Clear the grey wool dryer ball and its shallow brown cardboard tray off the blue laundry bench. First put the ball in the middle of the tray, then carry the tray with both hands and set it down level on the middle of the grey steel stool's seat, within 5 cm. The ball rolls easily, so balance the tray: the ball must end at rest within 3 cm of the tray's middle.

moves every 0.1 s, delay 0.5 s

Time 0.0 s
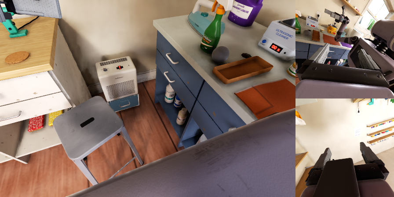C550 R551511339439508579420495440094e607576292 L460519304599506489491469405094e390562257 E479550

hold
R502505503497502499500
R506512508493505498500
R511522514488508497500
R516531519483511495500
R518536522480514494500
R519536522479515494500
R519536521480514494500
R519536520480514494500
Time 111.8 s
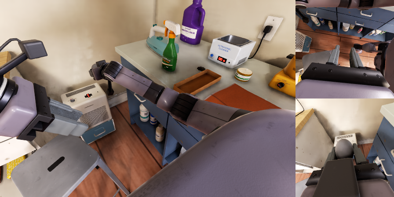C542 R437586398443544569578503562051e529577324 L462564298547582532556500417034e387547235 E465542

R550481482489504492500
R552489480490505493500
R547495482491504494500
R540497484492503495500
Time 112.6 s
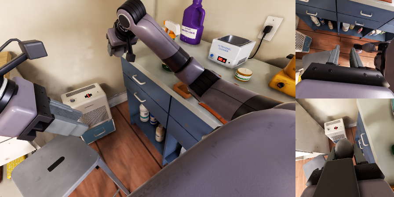C542 R472562385464574557585501552051e545566333 L462564298547582532556500417034e387547235 E465542

hold
R500501501
hold
hold
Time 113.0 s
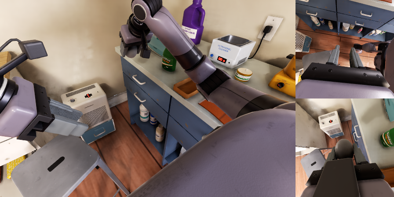C542 R482561381469579554587500550051e550566333 L462564298547582532556500417034e387547235 E465542

Re505494502
R500499500e512487504
Re515483505
Re516481505
Re515481504
Re511484503
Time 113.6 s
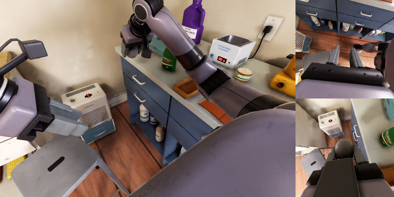C542 R482562381469579554587500550051e551565333 L462564298547582532556500417034e387547235 E465542

hold
hold
hold
hold
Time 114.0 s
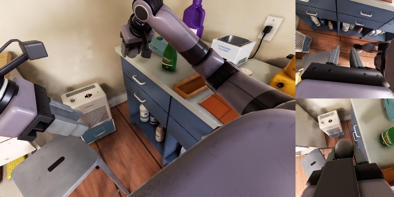C542 R482561382470579554587500550051e557557335 L462564298547582532556500417034e387547235 E465542

R508501499499501500500
R518503498498501499500
R529506497497501499500
R537507496497501498500
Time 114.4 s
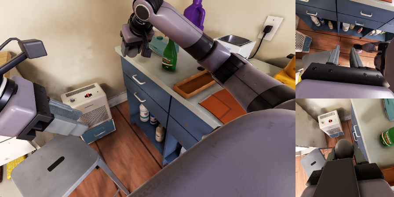C542 R482561382469579553587500550051e559555336 L462564298547582532557500417034e387547235 E465542

R544508495496502498500
R548509495495502498500
R549509495495502497500
R550509495495502497500
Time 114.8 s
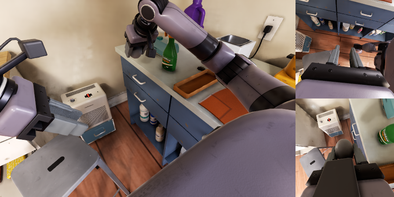C542 R489563381471580552587501548051e565556335 L462564298547582532556500417034e387547235 E465542

R549509495495502497500e543487479
R550509495495502497500
R549510495495502497500
R548511496496502498500
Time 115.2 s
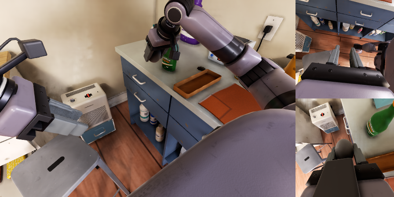C542 R509566378475584547589501546051e582556329 L462564298547582532556500417034e387547235 E465542

R547515499497501498500
R545520502497501498500
R537523505
R528522507
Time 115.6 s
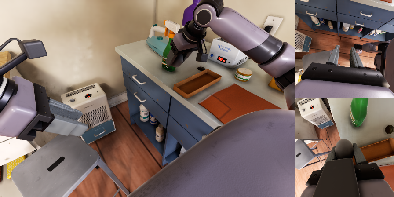C542 R531571376480589542590500543051e600549319 L462564298547582532556500417034e387547235 E465542

R520518506
R514513505
R508507503
hold
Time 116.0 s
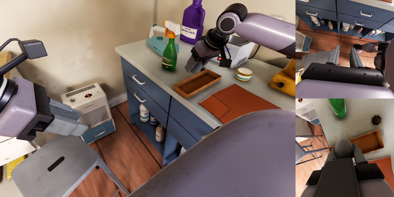C542 R550579377482591538591500542051e612537306 L462564298547582532556500417034e387547235 E465542

hold
hold
R500506499
R500512499
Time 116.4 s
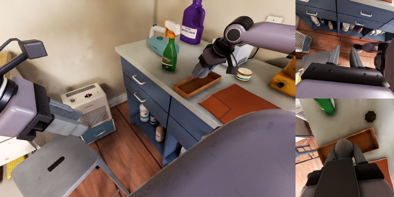C542 R556585379482591538591500542051e613533303 L462564298547582532556500417034e387547235 E465542

R501515499
R501514500501499500500
R500512500
R500509499500500500531
R500505499
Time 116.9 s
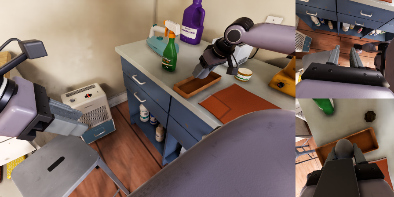C542 R556587378482591538591500542051e614533303 L462564298547582532556500417034e387547235 E465542

hold
hold
hold
hold
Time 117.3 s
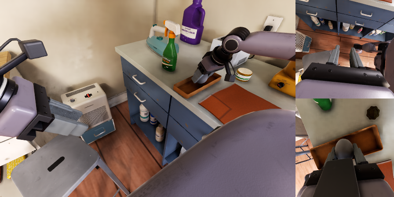C542 R557592378482590539591500542051e613533303 L462564298547582532556500417034e387547235 E465542

hold
hold
hold
R500489499
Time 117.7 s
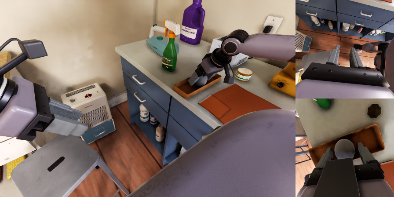C542 R557593378482591538591500542082e613533303 L462564298547582532556500417034e387547235 E465542

R502476498500499500497
R508464499500498500500
R515460503500497500500
R527473514500493500500
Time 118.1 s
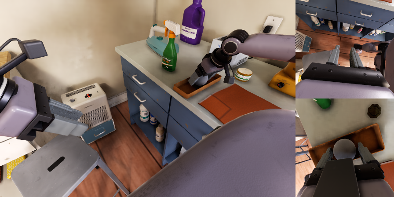C542 R557593378482591538591500542082e613533303 L462564298547582532556500417034e387547235 E465542

R537493524500490499497
R542507528500490499500
R538512526500492500497
R529514520500495500500
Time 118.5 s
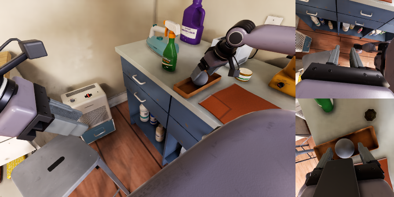C542 R559582378481590538590500544079e615530300 L462564298547582532556500417034e387547235 E465542

R519513513500498500497
R510509506
R503503502500501499497
hold
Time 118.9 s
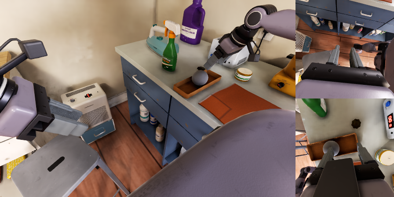C542 R575579388477591535583500555073e614532302 L462564298547582532557500417034e387547235 E465542

R500500500500500500497
hold
R500500500500500500497
hold
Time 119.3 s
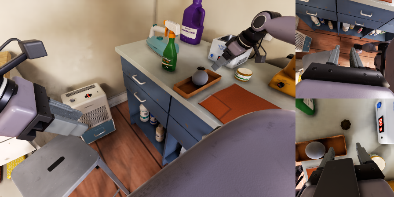C542 R582584392475591534582500558067e613534304 L462564298547582532557500417034e387547235 E465542

R500500500500500500497
R500500500
R500503500500500500476
R499511501
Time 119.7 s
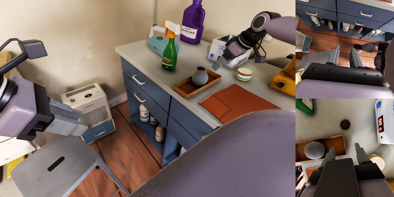C542 R582583392476591534582500558061e613534304 L462564298547582532557500417034e387547235 E465542

R498519502
R498522503
R498521503
R498517503
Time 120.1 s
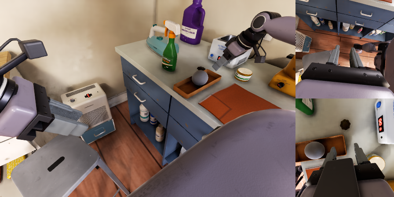C542 R582584393476591534582500558043e613534304 L462564298547582532556500417034e387547235 E465542

R499513502
R500506501501500500500
R500501500
hold
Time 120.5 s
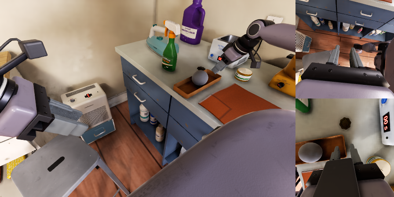C542 R581591393476591534582500558034e612536305 L462564298547582532556500417034e387547235 E465542

R500500500500500500466
hold
hold
hold
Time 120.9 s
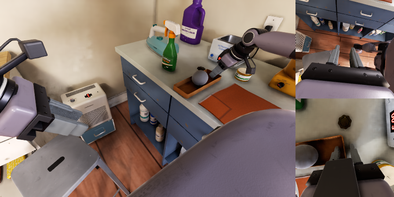C542 R581596394476590535582500558034e612537305 L462564298547582532556500417034e387547235 E465542

hold
hold
hold
hold
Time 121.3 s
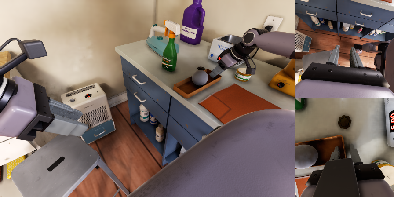C542 R581596394476590535582500558019e612537305 L462564298547582532556500417034e387547235 E465542

R497501499 L507501503501499499500
R494501497 L515504508502498498500
R491501495500499499500 L524507512503498496500
R488501494500498499500 L529508516504497495500
R483501491500497500500 L532508517505496495500
R480501489500497500500 L533508518505496494500
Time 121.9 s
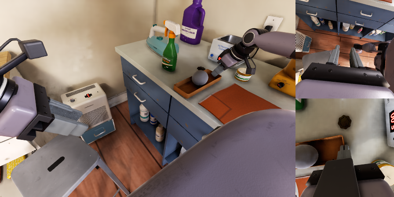C542 R580596394475590535582500558002e612537305 L462564299547582533557500418034e388547235 E465542

R478501488500496500500 L532508517505496494500
R476501488500496500500 L532509518505496494500
R475501488500496500500 L532509518504496495500
R474501487500496500500 L531510518504496495500
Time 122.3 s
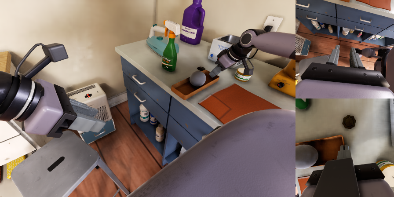C542 R576596392475590535581499559002e613536305 L473567304551577538560501420034e393551242 E465542

R474501487499496500500 L531511518505497495500
R475501487500497500500 L530511519505497495500
R477502488500497500500 L529512520504497496500
R478502489500496500500 L527514519503497496500
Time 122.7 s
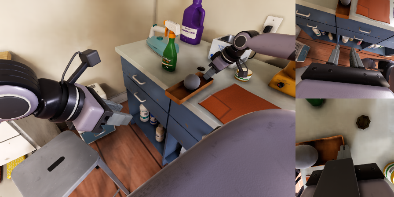C542 R566596387473590533577499563002e613535304 L487571312555570546564501423034e401555248 E465542

R481502491 L523513517503497496500
R484502492500498500500 L519512515502498497500
R489502494 L514509512502499498500
R492502496500499500500 L510507509501499499500
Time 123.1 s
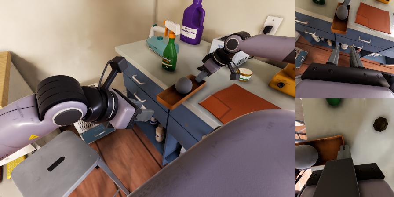C542 R555596381472590532574500567002e612536305 L501576320557563553568501426034e412560254 E465542

L505504505
hold
hold
hold
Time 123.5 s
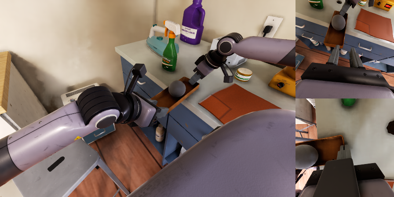C542 R548596377470590531571500570002e612538306 L510581327558558557570500429034e420565257 E465542

L503503505
L507507511
L511512516
L511515517501499500500
L511516514
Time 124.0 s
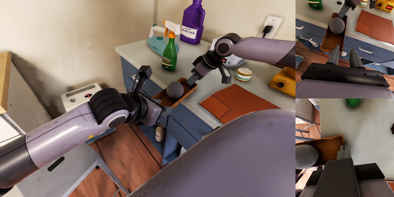C542 R546596377470590531571500570002e611538307 L512583328558558558571500429034e422565257 E465542

L509515510500500500500
L506511507
L504508505
L503505503
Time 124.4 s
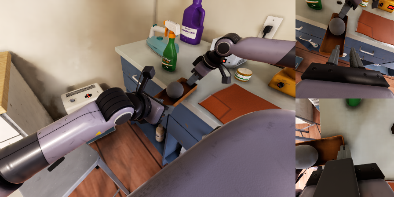C542 R546596376470590531571500570002e611538307 L516586333558558558571500429034e428566259 E465542

L501502501
hold
L499500500500500500466
hold
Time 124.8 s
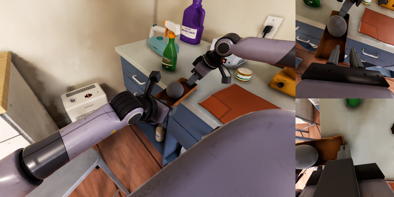C542 R546596376470590531571500570002e611538307 L519592337558557558571500429034e432568260 E465542

L500500500
hold
hold
hold
hold
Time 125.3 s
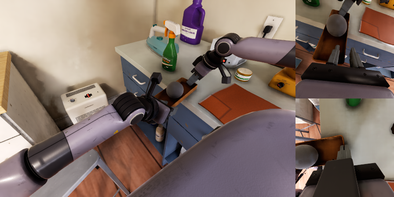C542 R546596376470590531571500570002e611538307 L519593338558557558571500429034e433568260 E465542

hold
R500499501 L500499501
R500496500 L499497501
R498493499 L497493500
R495491498 L494491498
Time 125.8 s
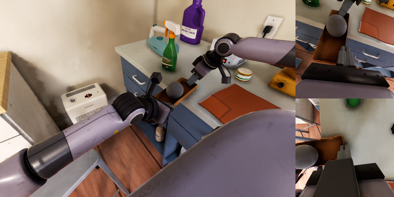C542 R546596377470590531571500570002e611538307 L520592338558557558571500429002e433568260 E465542

R491492497 L490492497
R488494496 L487495496
R484497495 L483497495
R480499494 L480499494
R477500492 L476500492
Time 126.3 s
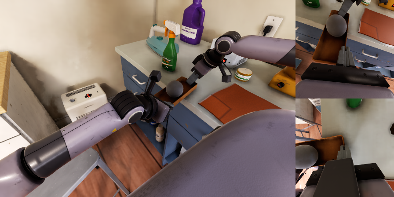C542 R545593376470590531571500570002e611538307 L518590337558557558571500429002e431567260 E465542

R474500491 L474500491
R471500490 L471500490
R469500490e483517515 L469500490
R467500489e480517516 L466500489
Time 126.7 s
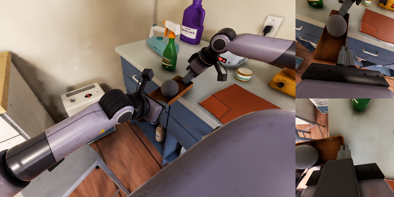C542 R538592374470590531571500570002e609542310 L511589335558557558571500429002e424567257 E465542

R464500488e477517517 L464500488
R462501487499500500500 L462501487
R461500487 L460500486e470497476
R460500486 L460500486e471495475
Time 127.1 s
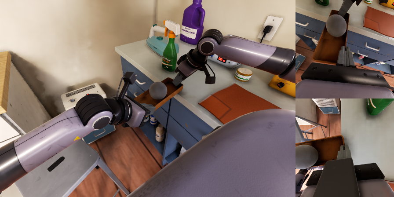C542 R526592370470590531571499570002e603549315 L499589331558557558571500429002e413568252 E465542

R459500486 L458500486e472496472
R458501486 L457501485e474495471
R457501485 L457501485
R456500485 L456500485
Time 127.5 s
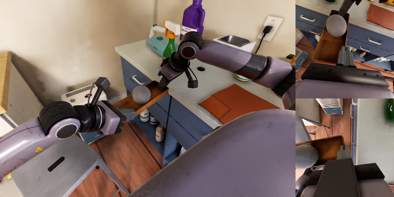C542 R509592364471591530571500570002e592557323 L483589325558557558571500429002e400568242 E465542

R456500485 L456500485
R457500485 L457501485
R456500485 L456501485
R457500485 L457501485
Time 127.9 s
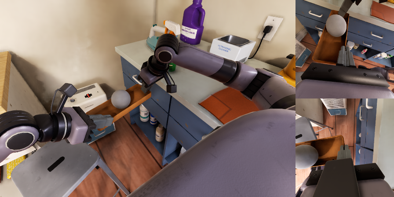C542 R491592358471591530571499570002e575564330 L464589319558557558571500429002e389566230 E465542

R457500486 L457500485
R459500486 L459500486
R460501486 L460501486
R462504487e465496494 L462505487
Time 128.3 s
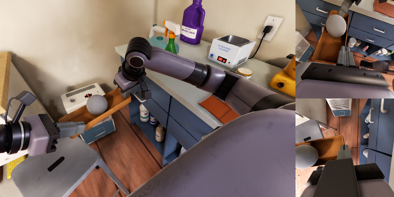C542 R472592351471591531571499571002e556567333 L445589313558557559571500429002e381565216 E465542

R462509487 L463509487
R465517488 L465517488
R467526489 L467526489
R469535490 L470535490
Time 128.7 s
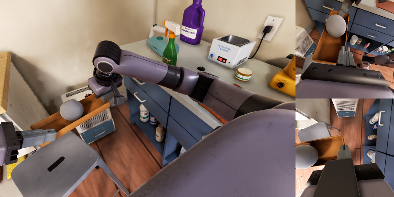C542 R454592345471591531571499571002e538567331 L427589306558557559571500430002e378564204 E465542

R472540490 L472540490
R475545491 L475545491
R478547492 L478547492
R481548494 L482549494
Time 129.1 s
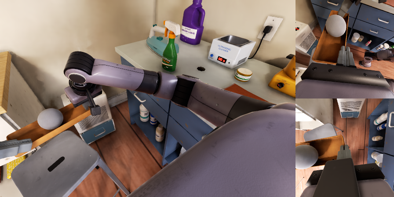C542 R438599340471591530571499571002e524568327 L411596301558557559571500430002e378566197 E465542

R484549495 L485549495
R488547496 L489547496
R492543497500501500500e488508483 L493543497
R496538499e490506486 L497538499500500500500
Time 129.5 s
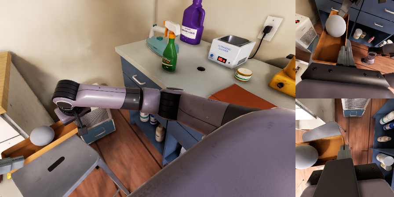C542 R427618336470591530571499571002e515574319 L400615297558557559571500430002e380573194 E465542

R499532500 L499532500
R500523500 L501523501
R500514500 L501514500
R500506500 L501507500
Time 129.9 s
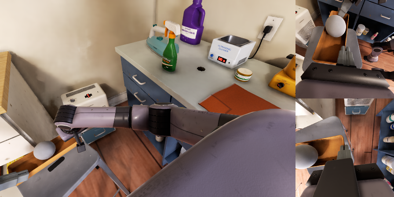C542 R421638334470591530570500571002e509579311 L394635295557557559571500430002e385581198 E465542

R500502500
hold
hold
hold
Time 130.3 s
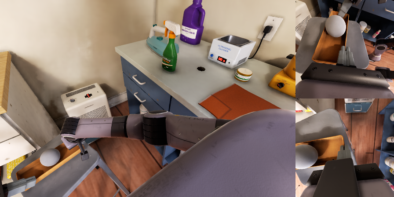C542 R421649334470591530570500571002e507582306 L394645295557557559571500430002e389585202 E465542

R500502500 L501502500
R500504500 L500505500
R500506500 L500506500
R499506500 L500506500
R500506500 L501506500
R500505500 L501506500
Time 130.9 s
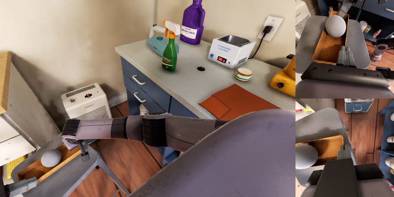C542 R421649334470591530570500571002e506582306 L394646295557557559571500430002e389586202 E465542

R500505500 L501505500
R500500500 L500499500
hold
hold
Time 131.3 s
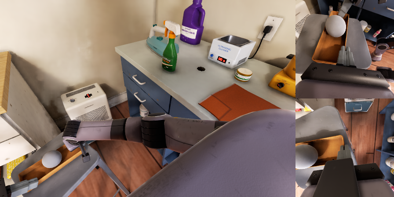C542 R421652334470591530570500571002e506582305 L394649295557557559571500430002e390587204 E465542

hold
hold
hold
R500500500500501500522 L501500500500501500522
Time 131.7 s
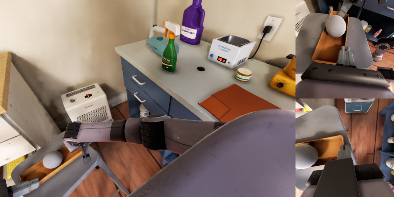C542 R421652334470590530570500571002e506582305 L394649295557557559572500430002e390587204 E465542

hold
hold
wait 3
R500498500 L498498500
R502492498 L495492496
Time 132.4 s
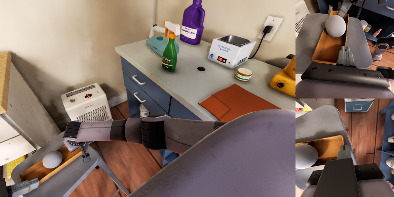C542 R421652334470590530571500571019e506582305 L394649295558557558571500430024e390587204 E465542

R504484497 L491484491
R506476495 L487474486
R506469494 L485465484
R506462494 L484456484
R506458494 L485454485
